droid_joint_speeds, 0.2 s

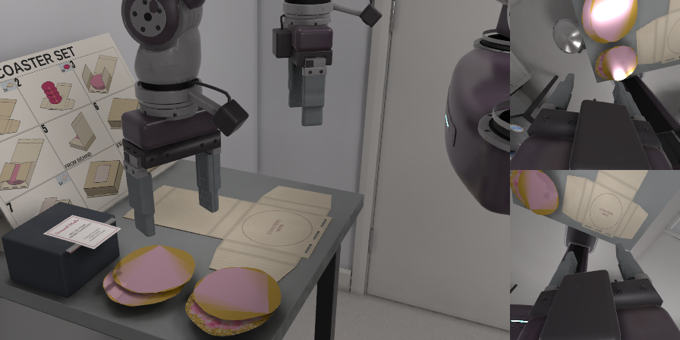R joints -26 17 18 117 0 28 -2, 350 -49 1080, -1 0 -100, 47 -88 0, 75. L joints 3 27 24 102 0 27 -36, 433 211 1029, -1 0 -100, -53 -85 0, 75. Torso joints 843. Base. Camera 165 723 1340, 29 -86 -42, -95 -32 0

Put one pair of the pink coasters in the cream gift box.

[-0.28, 0.47, 0.05, -0.41, 0.03, -0.10, -0.79, 0.20, 0.09, 0.07, 0.11, 0.03, 0.01, -0.20, -1.33, 0.20, 0.000, 0.000, 0.000, 0.00]
